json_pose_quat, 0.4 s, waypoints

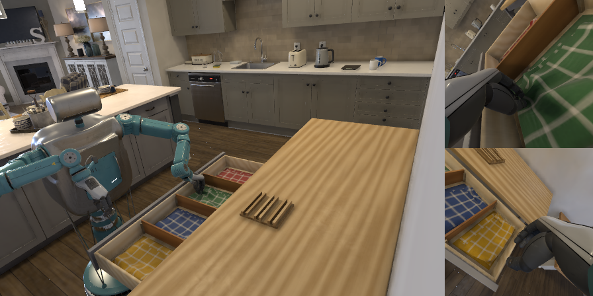R 486 -199 1003, -15 0 -99, 99 1 -15, 35, tips 15 22 124, 21 72 125, 4 72 125. L 479 327 755, -6 0 -100, 1 -100 0, 0, tips 15 -43 123, 22 -57 124, 4 -47 124. Base. Camera 1412 -599 1616, -56 71 -43, 81 58 -11
{"right": {"position": [0.486, -0.199, 1.003], "rotation": [0.052, -0.703, -0.707, 0.055], "gripper": 0.035, "thumb": [0.015, 0.022, 0.124], "index": [0.021, 0.072, 0.125], "middle": [0.004, 0.072, 0.125]}, "left": {"position": [0.479, 0.327, 0.755], "rotation": [0.002, -1.000, -0.004, 0.030], "gripper": 0.000, "thumb": [0.015, -0.043, 0.123], "index": [0.022, -0.057, 0.124], "middle": [0.004, -0.047, 0.124]}, "base": [0.000, 0.000, 0.000]}

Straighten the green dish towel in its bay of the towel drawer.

{"right": {"position": [0.487, -0.199, 1.003], "thumb": [0.015, 0.021, 0.124]}, "left": {"position": [0.478, 0.310, 0.752], "rotation": [0.000, -0.999, -0.003, 0.032], "thumb": [0.017, -0.052, 0.119], "index": [0.021, -0.051, 0.123], "middle": [0.005, -0.046, 0.123]}}
